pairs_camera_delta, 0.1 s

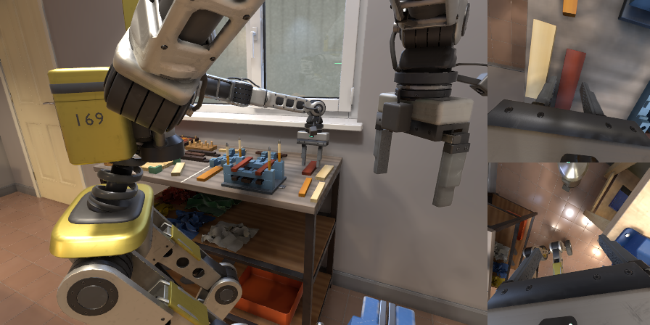R 241 25 420, 4 94 33, 21 31 -93, 110. L 259 3 1103, -3 98 21, -89 -12 45, 45. Base. Camera 402, -4 -94 -33

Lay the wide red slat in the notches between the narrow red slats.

R: position x=+0 y=+0 z=+0 | L: position x=+0 y=+9 z=+3 rotation rx=+0.0 ry=+0.0 rz=-0.2 | base forward=+0 left=+0 turn_left=+0.0
